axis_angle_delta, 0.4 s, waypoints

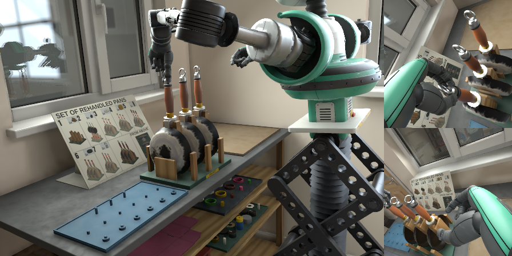R 389 -182 383, 2 88 -47, 100 -2 0, 21, tips 14 22 125, 15 72 126, 6 43 74, -10 40 66, -22 39 59. L 469 201 361, 1 1 -100, -68 73 0, 13, tips 17 -33 124, 24 -61 125, 6 -61 125, -10 -42 56, -22 -41 51. Base. Camera -275 1145 490, 55 -80 -25, -83 -56 -6

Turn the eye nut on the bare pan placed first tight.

right position: 0.0 0.0 0.0; rotation: -0.74 0.43 0.52 0.3; thumb: 0.0 0.0 0.0; index: 0.0 0.0 0.0; middle: 0.0 0.0 0.0; ring: 0.0 0.0 0.0; little: 0.0 0.1 0.0
left position: 0.1 -0.1 0.0; rotation: -0.01 0.01 -1.00 47.8; gripper: 0.0; thumb: -0.1 -1.7 -0.6; index: -0.2 0.8 -0.3; middle: 0.0 0.8 -0.3; ring: 0.0 0.1 0.1; little: 0.1 0.1 0.1
base: 0.0 0.0 0.0
